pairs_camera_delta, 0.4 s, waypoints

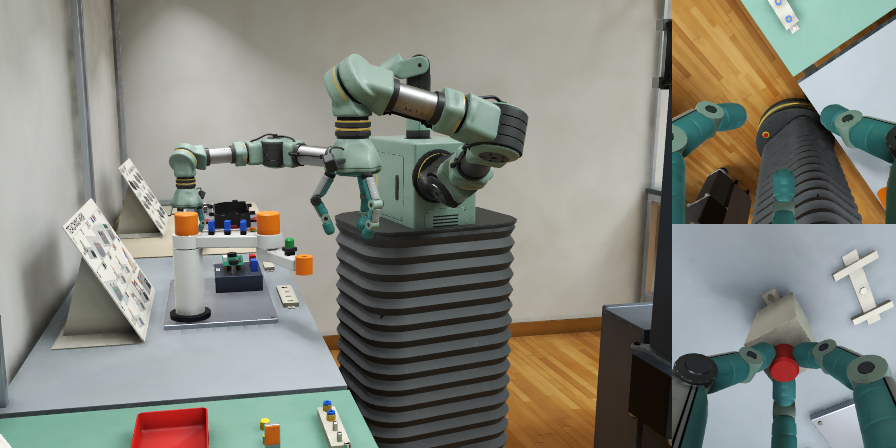R -454 37 2196, 1 98 18, 65 14 -75, 16, tips 0 -16 146, 14 8 146, -13 8 146. L 29 4 1209, 1 98 18, -100 2 -9, 62, tips 0 38 146, 34 -19 147, -34 -19 147. Base. Camera 522, -1 -98 -18

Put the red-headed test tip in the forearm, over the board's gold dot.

R: position x=+0 y=-60 z=-11 grip=-14 thumb thumb_x=+0 thumb_y=+19 thumb_z=-10 index index_x=-23 index_y=-14 index_z=-16 middle middle_x=+22 middle_y=-13 middle_z=-15 | L: position x=+0 y=+0 z=+0 rotation rx=+0.1 ry=+0.0 rz=+0.0 grip=-1 thumb thumb_x=+0 thumb_y=+0 thumb_z=+0 index index_x=+0 index_y=+0 index_z=-1 middle middle_x=+0 middle_y=+1 middle_z=+0 | base forward=+0 left=+0 turn_left=+0.0
